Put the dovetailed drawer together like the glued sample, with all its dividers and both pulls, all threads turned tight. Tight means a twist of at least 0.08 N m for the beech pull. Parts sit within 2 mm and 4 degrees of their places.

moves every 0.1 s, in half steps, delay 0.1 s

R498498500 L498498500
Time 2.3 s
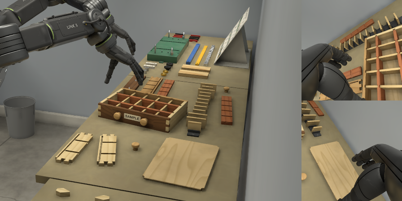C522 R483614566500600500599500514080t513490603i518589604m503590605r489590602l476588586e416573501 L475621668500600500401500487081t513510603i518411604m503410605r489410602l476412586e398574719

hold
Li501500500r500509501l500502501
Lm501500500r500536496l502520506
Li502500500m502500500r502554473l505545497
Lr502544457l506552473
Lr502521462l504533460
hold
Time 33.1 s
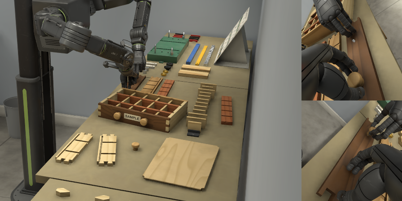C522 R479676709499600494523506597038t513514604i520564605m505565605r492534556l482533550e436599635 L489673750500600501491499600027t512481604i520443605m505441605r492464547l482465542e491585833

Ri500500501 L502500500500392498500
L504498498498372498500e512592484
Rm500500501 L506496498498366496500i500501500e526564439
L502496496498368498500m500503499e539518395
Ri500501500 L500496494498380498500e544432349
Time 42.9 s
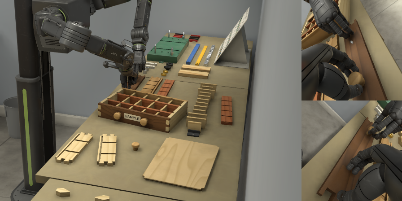C522 R479676709499600494523506597038t513514604i520565605m505565605r492534556l482533550e436599635 L489673750500600500502500600019t511476604i520445605m505444605r492465547l482465543e491581830

L504500500500532498500t503474490r500499499
Ri500501501 L500500500500540500500t503475490e503586552
L502500500502568502500m500511496e505620550
L502500502502600502500
L502500502500624502500t502476491i497513496m500510496
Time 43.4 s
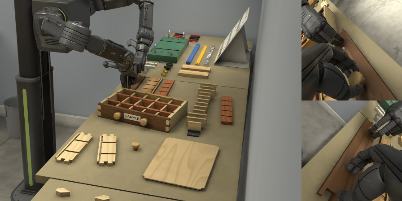C522 R479676709499600494524506597038t513514604i520564606m505564605r492534556l482533550e437599635 L489673750501600502534498594019t513477604i521445605m505445604r492464547l482465543e492588833

L500500500498636504500e524568443
Ri500502500 L500500500498640504500e530536409
Rm500501500 L498500498498640504500e529512387
L498500498500640502500e523472373
L496500498500634502500e514448364
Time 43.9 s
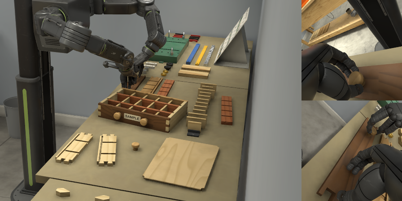C522 R479676709499600494523506597038t513514604i520564605m505564605r492534556l482533550e437599635 L489673750500600500596500528019t513476604i520445605m505445605r492464547l482465543e497602822

L498498500502596500500
Rm500502501 L498498500502554500500e500468440
hold
hold
Lt501477492
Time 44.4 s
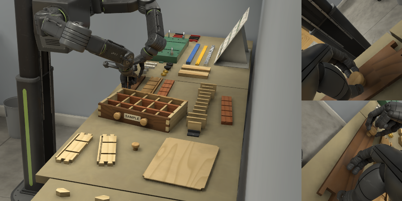C522 R479676709499600494523506597038t513514604i520565605m505565605r492534556l482533550e437599635 L489673750500600500597500477019t513477604i520445605m505445604r492464547l482465543e499594805

Ri500502501
L498500500502498500500t500488497i499507498m500505498
L498500500502492500500t501500500i500499500m500501500
L498500500500466500500t501500500m500499500
L500500502500426500500t500501500i500498500m500498500e497498554
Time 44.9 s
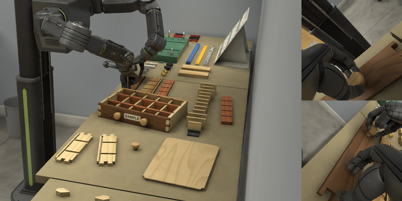C522 R479676709499600494523506597038t513514604i520565605m505565605r492534556l482533550e436599635 L489673750500600501598500479022t513479605i520444605m505444605r492464547l482465543e499594804

L502500504500394500500t500501500i500498500m500497500e492504590
L502500504500374500500t500502499i500497500m500497500e485510612
Rm500501501 L502500504500366500500i500497500e479518617
L500498502498364500500t500502500r500501501l500501501
L500498500498366498500r500500503
